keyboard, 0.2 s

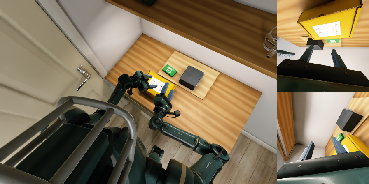R 70 727 287, 39 16 91, 40 86 -32, 60. L -20 776 357, 63 72 29, -41 -2 91, 60. Base. Camera 953, -13 93 35, 99 13 0

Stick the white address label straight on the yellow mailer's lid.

R> r9 s2 L> a19 r20
